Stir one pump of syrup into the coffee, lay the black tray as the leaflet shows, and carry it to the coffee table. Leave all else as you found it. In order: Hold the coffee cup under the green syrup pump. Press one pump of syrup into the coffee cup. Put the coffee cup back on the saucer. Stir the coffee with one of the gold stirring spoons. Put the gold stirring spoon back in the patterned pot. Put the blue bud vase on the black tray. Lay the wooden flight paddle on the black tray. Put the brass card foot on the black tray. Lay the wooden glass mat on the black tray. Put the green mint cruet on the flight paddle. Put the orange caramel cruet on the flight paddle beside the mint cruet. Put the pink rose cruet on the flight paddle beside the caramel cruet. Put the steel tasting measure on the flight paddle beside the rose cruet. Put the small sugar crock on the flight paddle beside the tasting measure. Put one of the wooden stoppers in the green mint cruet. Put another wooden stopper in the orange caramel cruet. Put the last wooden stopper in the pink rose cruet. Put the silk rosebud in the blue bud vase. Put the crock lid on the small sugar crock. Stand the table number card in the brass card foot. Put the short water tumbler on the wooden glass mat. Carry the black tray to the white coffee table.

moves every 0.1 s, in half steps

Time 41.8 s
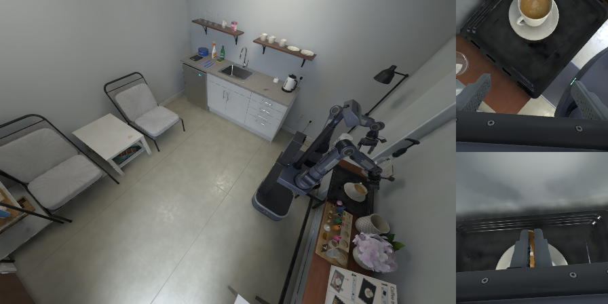C552 R814754372555575464446500416005e711678411 L796723437503591459400500493110e760691529

R501496566e496508540
R464498559e462498536
R436498525e443490512
R432500482e445486488
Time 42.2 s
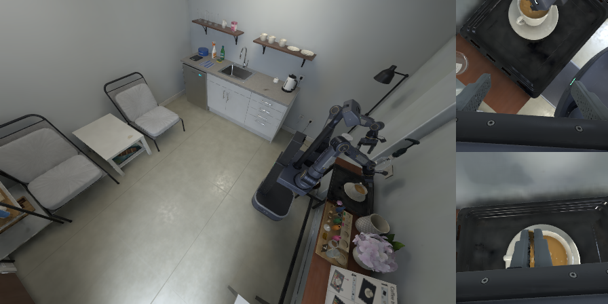C552 R806754381556575464446500416005e705678417 L795723437503591459400500494110e760691529

R457500450e471486468
R490500433e504490460
R531500446e539500469
R557498469e558510484
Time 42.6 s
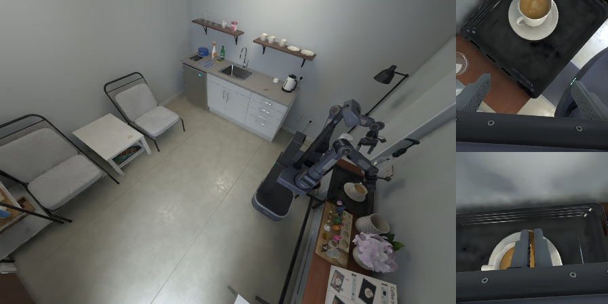C552 R807754369555575464446500416005e705676410 L795723437503591459400500494110e760691529

R559498513e553516512
R543498550e531516533
R503498567e496508540
R463498556e462498534
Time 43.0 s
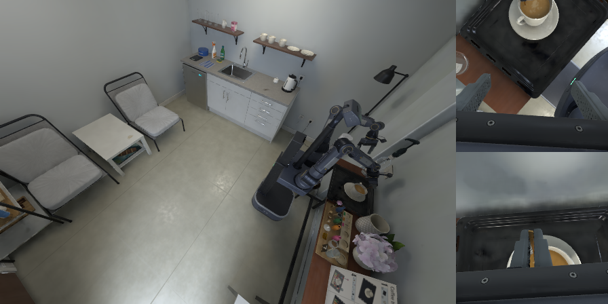C552 R813754379555575464446500416005e711679415 L796723437503591459400500494110e760691529

R436498523e445490513
R432498484e445486488
R457498450e471486468
R490500433e504492460
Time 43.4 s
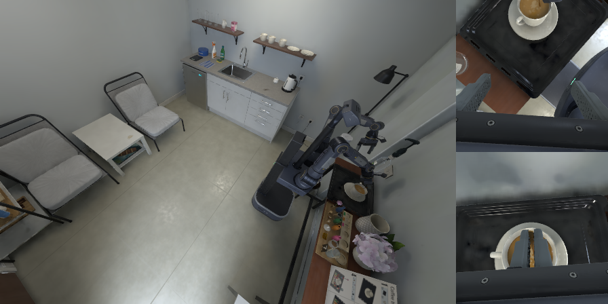C552 R802753375556575464446500416005e701676414 L795723437503591459400500494110e760691528

R531502444e539502469
R559500472e560510484
R561498514e553516512
R541498548e531516531
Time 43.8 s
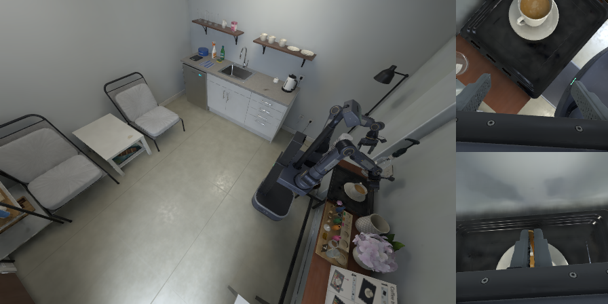C552 R814754372555575464446500416005e711678411 L796723437503591459400500493110e760691529

R500498564e494508540
R462496558e462496534
R438498523e445488513
R434498483e447486488
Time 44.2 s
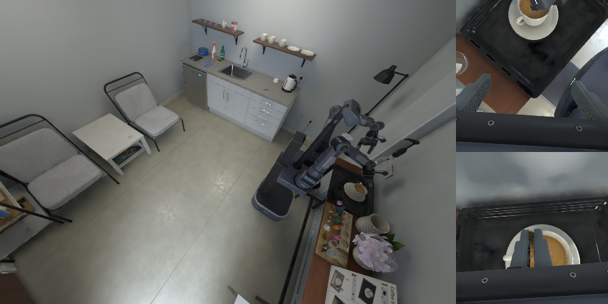C552 R806754381556575464446500416005e705677417 L795723437503591459400500494110e760691529

R457500450e471488468
R490500433e504492460
R531500444e539500469
R558500474e557510486
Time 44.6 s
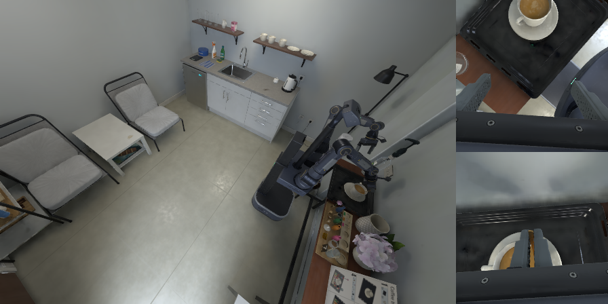C552 R807754369555575464446500416005e705676410 L795723437503591459400500494110e760691529

R558498515e553516512
R541498548e531516531
R502498565e496508540
R465498557e462498534
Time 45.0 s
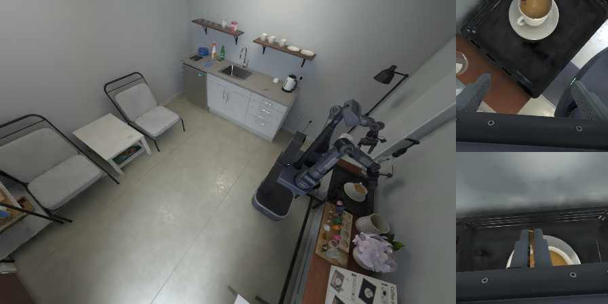C552 R813754379555575464446500416005e711679415 L796723437503591459400500494110e760691529

R438498525e445488513
R432498484e445484490
R455498449e469486467
R490500433e504492460
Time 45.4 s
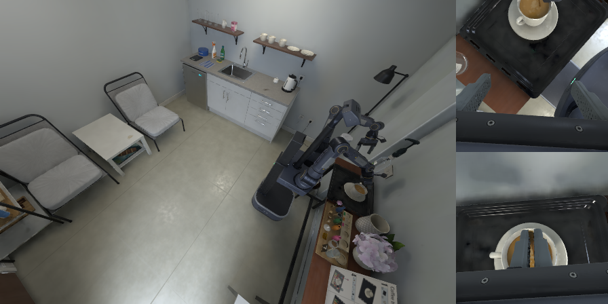C552 R802753375556575464446500416005e701676413 L795723437503591459400500494110e760691529

R532500446e539502469
R559500472e559512486
R561500514e555516512
R541498550e531514531
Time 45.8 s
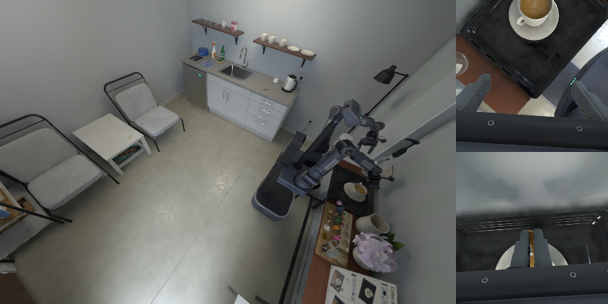C552 R814754372555575464446500416005e711678410 L796723437503591459400500493110e760691529

R502496565e494508540
R463496556e462498534
R438498523e445490513
R432500484e445484488
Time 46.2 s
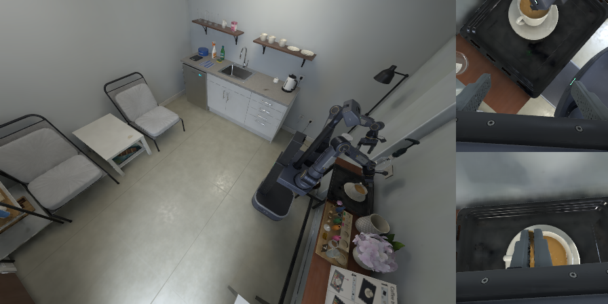C552 R806753381556575464446500416005e705678417 L795723437503591459400500494110e760691529

R457500450e471486468
R490500433e502492459
R531500444e539502469
R557498471e557510486
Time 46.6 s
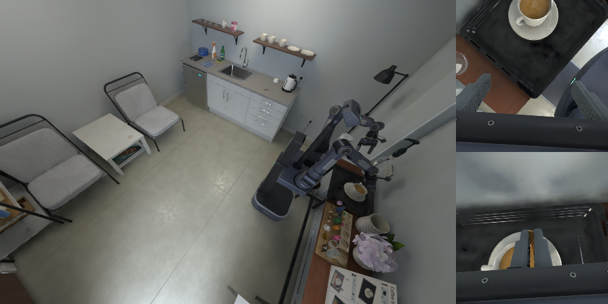C552 R807754369555575464446500416005e705676410 L795723437503591459400500494110e760691529

R559498513e553516512
R543498548e533516531
R502498565e496508540
R464498559e462498534
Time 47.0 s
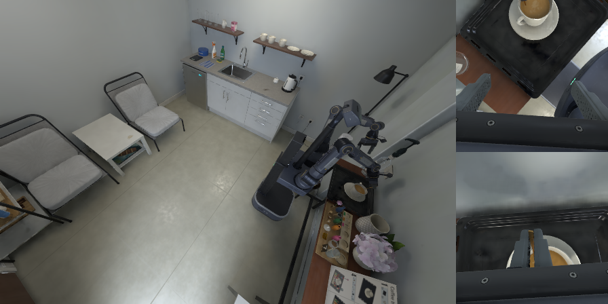C552 R813754379555575464446500416005e711679415 L796723437503591459400500494110e760691529

R438498523e446488511
R430498490e442484491
R453500484e464490489
Re490498497
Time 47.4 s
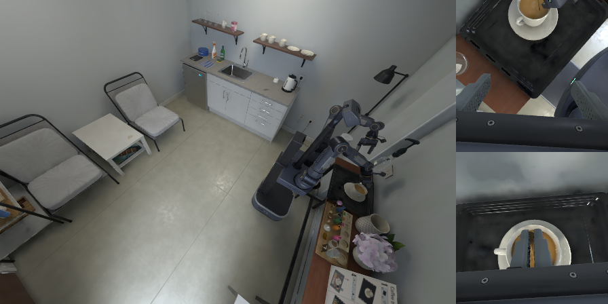C552 R802754379556575465446500416005e700676415 L795723437503591459400500494110e760691529

R498500499
hold
hold
hold
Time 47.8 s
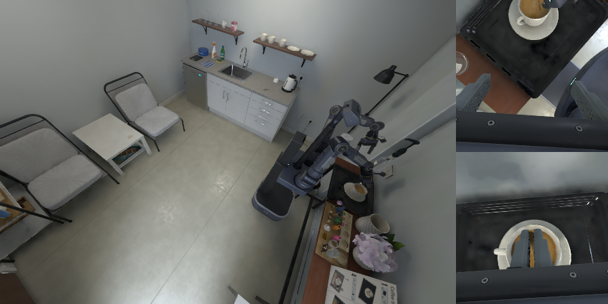C552 R802754379555575464446500416005e700676415 L796723437503591459400500494110e760691529

R497498497
hold
hold
hold
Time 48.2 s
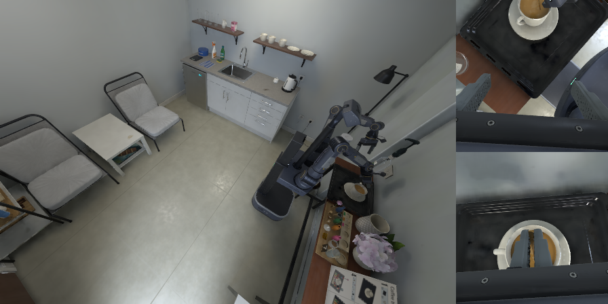C552 R802754379555575464446500416005e700676415 L796723437503591459400500494110e760691529

R498498499
hold
hold
hold
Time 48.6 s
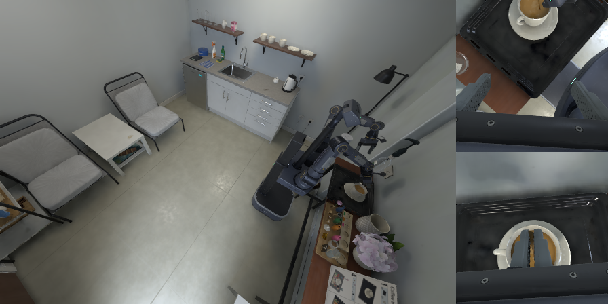C552 R802754379555575464446500416005e700676415 L796723437503591459400500494110e760691529

hold
hold
hold
hold
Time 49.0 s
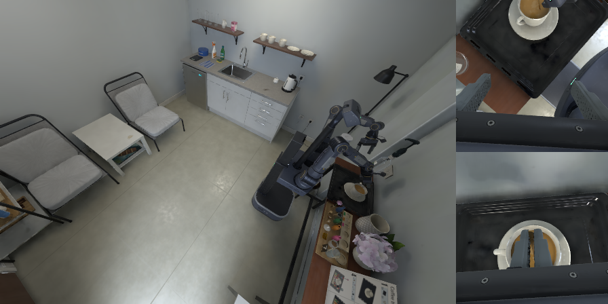C552 R802754379555575464446500416005e700676415 L796723437503591459400500494110e760691529

hold
hold
hold
hold
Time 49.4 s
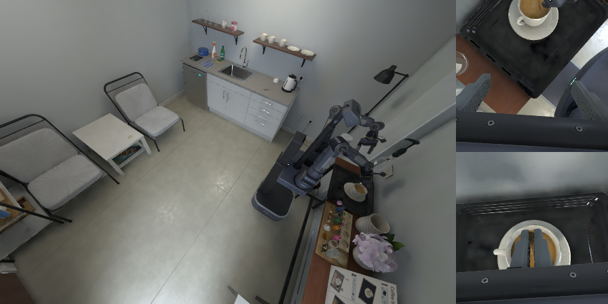C552 R802754379555575464446500416005e700676415 L796723437503591459400500494110e760691529

hold
hold
hold
hold
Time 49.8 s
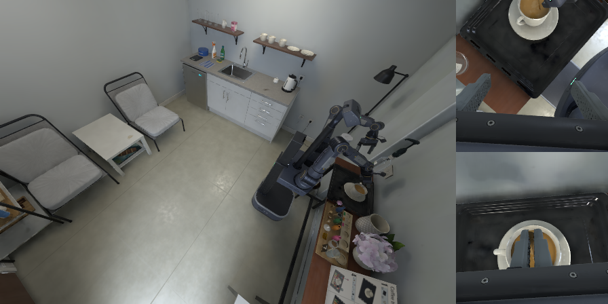C552 R802754379555575464446500416005e700676415 L796723437503591459400500494110e760691529

hold
hold
hold
hold
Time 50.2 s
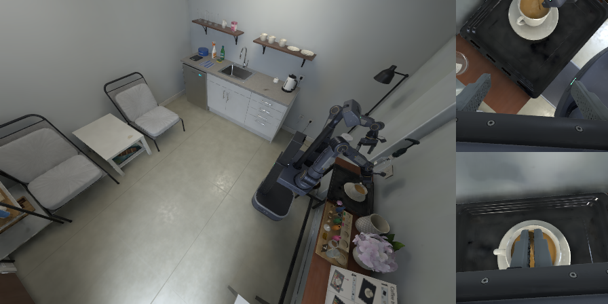C552 R802754379555575464446500416005e700676415 L796723437503591459400500494110e760691529

hold
hold
hold
hold
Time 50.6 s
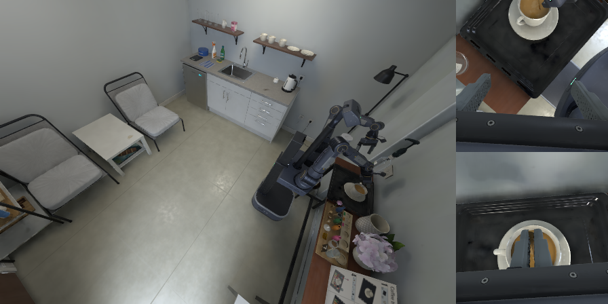C552 R802754379555575464446500416005e700676415 L796723437503591459400500494110e760691529

hold
hold
hold
R498498467500502500500
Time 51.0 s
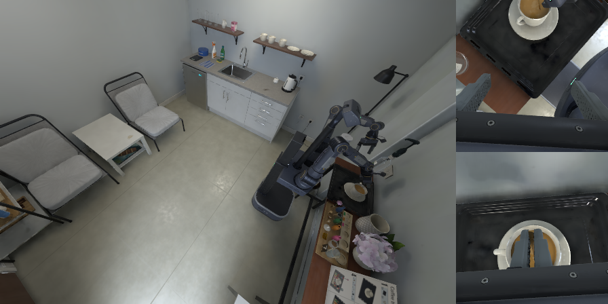C552 R802754379555575464446500416005e700676415 L796723437503591459400500494110e760691529

R505500439
R533500444
R557498471
R558498515
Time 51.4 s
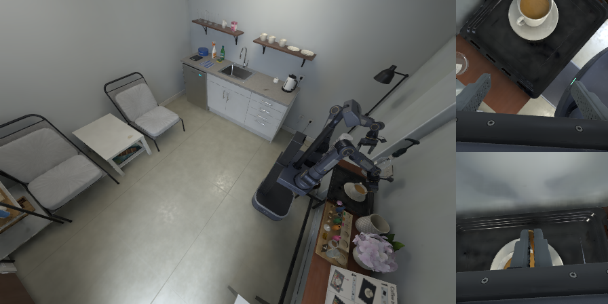C552 R811754369555575464445500417005e709677409 L796723437503591459400500493110e760691529

R541498550
R502498565
R462498558
R436498525
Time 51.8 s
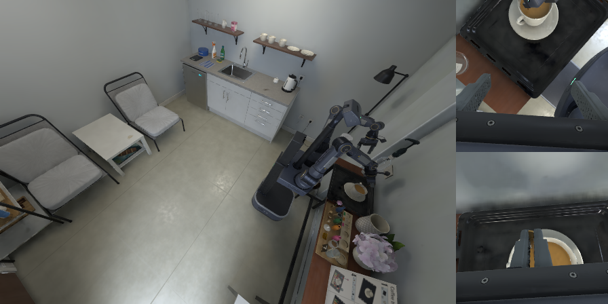C552 R810754382555575464445500416005e708678417 L796723437503591459400500494110e760691529

R432498484
R459500450500500500500
R491500432
R532500442
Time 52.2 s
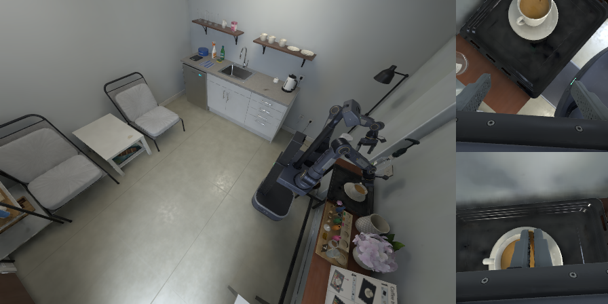C552 R803754373555575464445500416005e702676411 L795723437503591459400500494110e760691529

R558500474
R560500516
R543498550
R500496564
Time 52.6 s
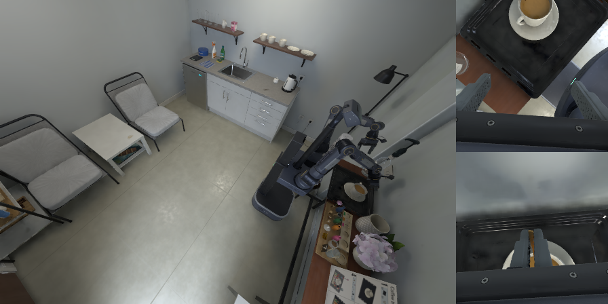C552 R815754376555575464445500416005e712678412 L796723437503591459400500494110e760691529

R462496558
R436498523
R434500485
R457500450
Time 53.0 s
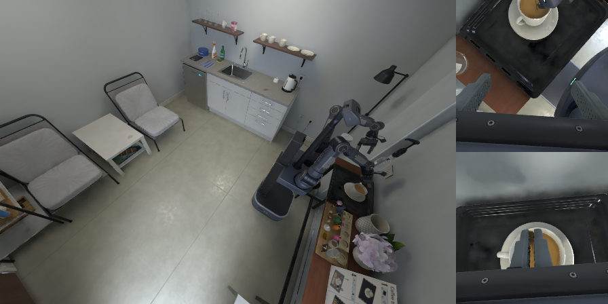C552 R803754379556575464446500416005e702677416 L795723437503591459400500494110e760691529

R490500433
R531500444
R559500472
R558498515
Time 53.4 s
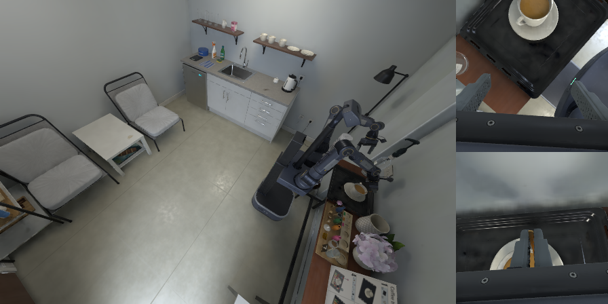C552 R811754369555575464445500416005e708677409 L796723437503591459400500493110e760691529

R541498550
R501496566
R465498557
R438498523
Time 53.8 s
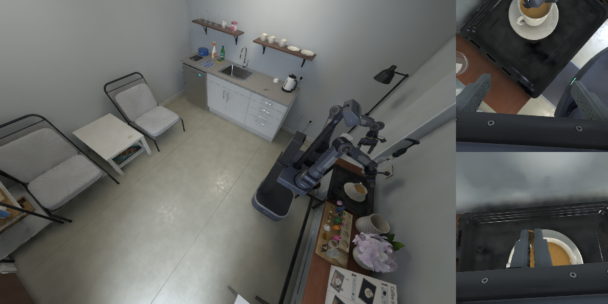C552 R810754381555575464445500416005e708678416 L796723437503591459400500494110e760691529

R432500484
R455500449
R490500433
R532500446
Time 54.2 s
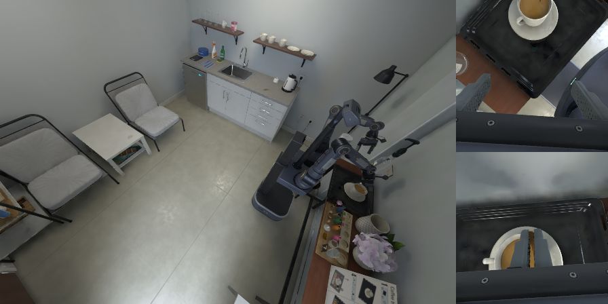C552 R804754371555575464445500416005e702675411 L795723437503591459400500494110e760691529

R559498472
R561498514
R541498548
R500498564
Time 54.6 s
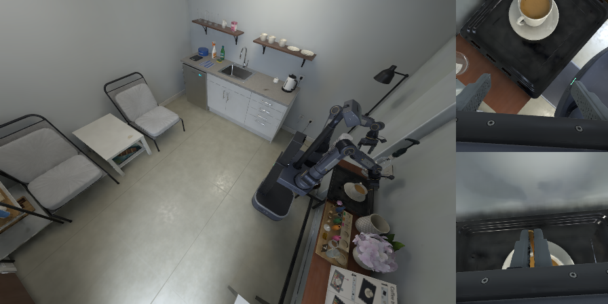C552 R815754376555575464445500416005e712678412 L796723437503591459400500494110e760691529

R464498561
R438498525
R435498487
R473500462
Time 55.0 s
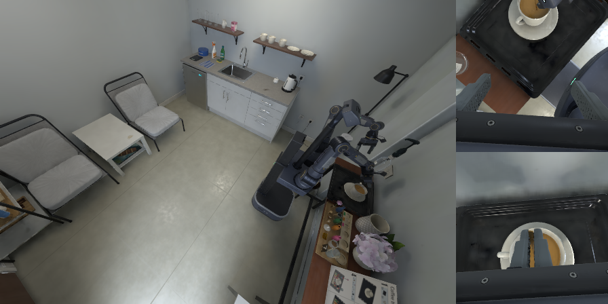C552 R804753379556575464445500416005e702676415 L795723437503591459400500494110e760691529

R513498456
R524482471
R510466492
R501452502
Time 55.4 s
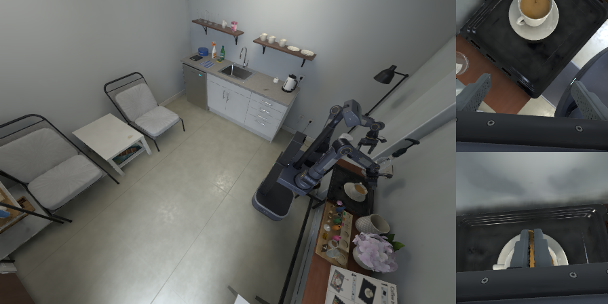C552 R807749374555575464445500416005e704676411 L796723437503591459400500494110e760691529

R501448504
R501448502
R502448501
R499436489
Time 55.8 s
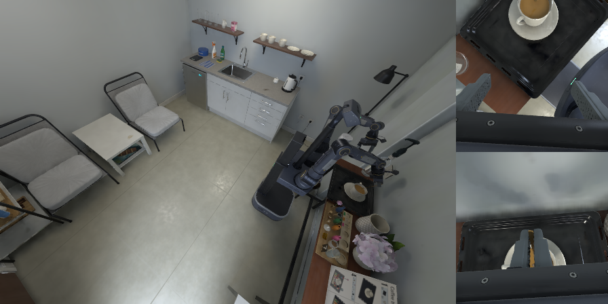C552 R808738375555575464445500416005e701675408 L796723437503591459400500494110e760691529

R492426475500502500500
R484420457500506500500
R481422439500510500500
R475444419502518501500
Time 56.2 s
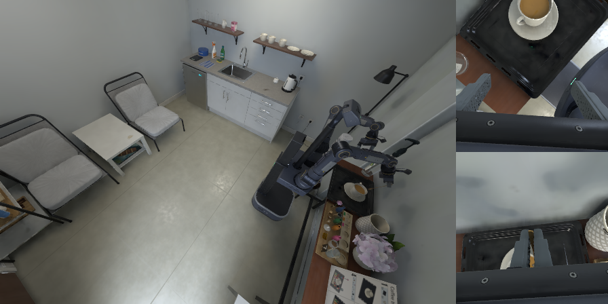C552 R805721364553575461441500419005e697674402 L796723437503591459400500494110e760691529

R468468399503526503500
R466484392505532503500e521504489
R465490390505534503500e529504493
R464492392503534503500
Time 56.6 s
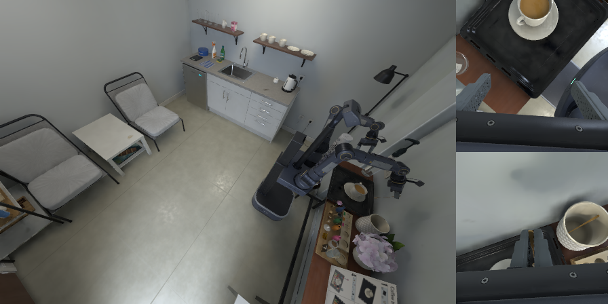C552 R798718341541578453424501436005e701674399 L796723437503591459400500494110e760691529

R462492391503534503500
R462492391503534503500
R462492393505534503500
R462494393505534503500
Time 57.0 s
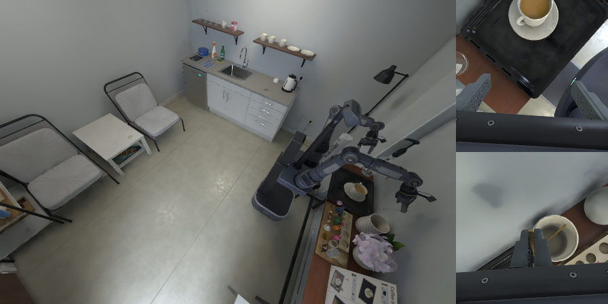C552 R791717317526581448410501457005e710676394 L796723437503591459400500494110e760691529

R463500395503532503500
R470528418501526502500
R474558442501520502500
R484582473502512501500
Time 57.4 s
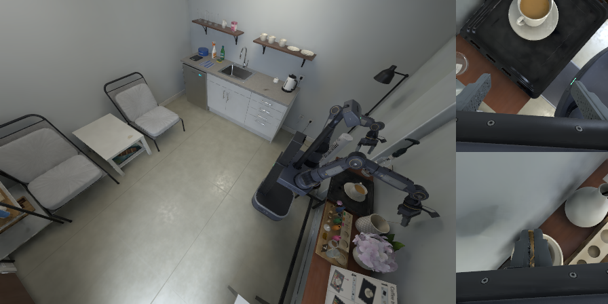C552 R785725301514583446403500474005e719679387 L796723437503591459400500494110e760691529

R492590498504504501500
R496590509508500502500
R498584508512500503500
R498582506515500504500e526514486
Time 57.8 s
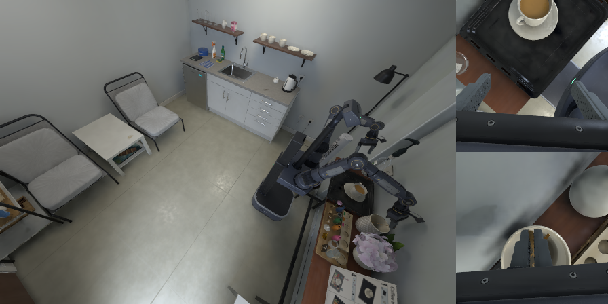C552 R785745302512586451403499475005e722681386 L795723437503591459400500494110e760691529

R498584506517500505500e527516482
R498576506515500504500e524516477
R497572505515500504500e524518473
R498554501516498502500e520518470
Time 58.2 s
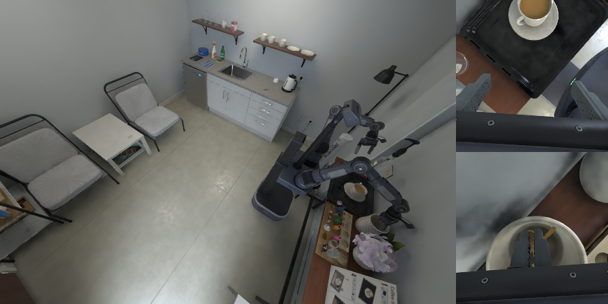C552 R785761303509592462403499475005e728684382 L796723437503591459400500494110e760691529

R499538496516498502500
R500528492515500504500
R500524492515500504500
R499514496
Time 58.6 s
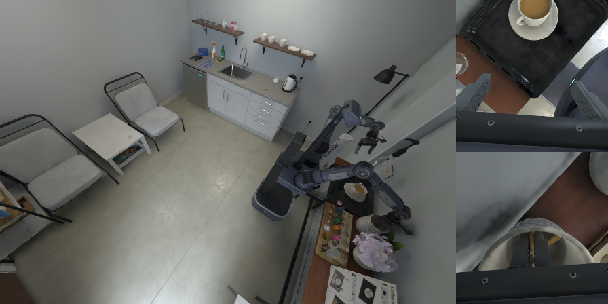C552 R785767302507596472403499474005e732688375 L796723437503591459400500494110e760691529

hold
hold
hold
R498498499502500501510
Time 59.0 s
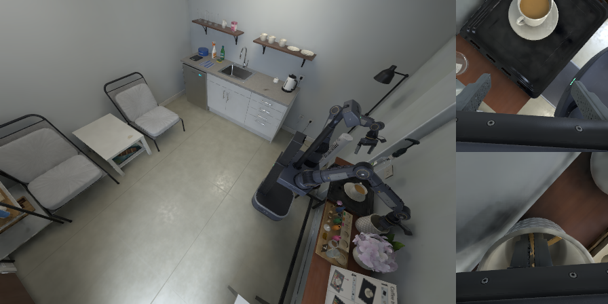C552 R785767302507596473403500474005e732689374 L795723437503591459400500494110e760691529

R498498499502500501508
hold
hold
R498496501 L499498504500498500500
